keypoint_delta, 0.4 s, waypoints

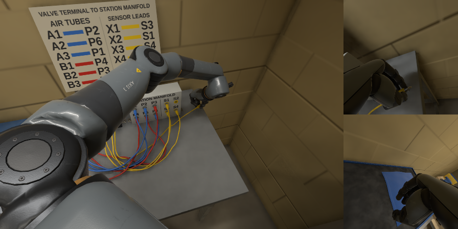R 541 333 -95, -1 100 0, 83 1 -55, 23, tips 17 27 123, 25 66 124, 6 66 125, -13 40 67. L 143 603 607, 8 100 5, 64 -1 -77, 8, tips 16 -35 123, 24 -58 125, 6 -60 123, -14 -43 56. Base. Head 35 48. Camera 650, 0 74 67, 100 0 0

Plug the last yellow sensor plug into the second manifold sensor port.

R500500500504501497497501502t500500500i500500500m500501500r500500500 L516464377491500519490500492t503479492i499512495m500508496r500500500 B500500500 E500500
